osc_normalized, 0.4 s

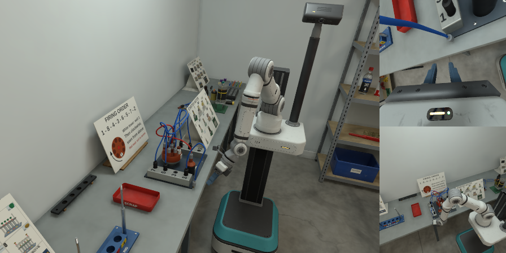R 529 -230 879, 32 -47 -82, -89 14 -43, 29. Base. Camera 1585 -61 1716, -86 -24 -45, -30 95 6

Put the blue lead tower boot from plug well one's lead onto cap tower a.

[-0.120, -0.145, -0.033, -0.510, 0.465, 0.234, 0.47, 0.000, 0.000, 0.000]
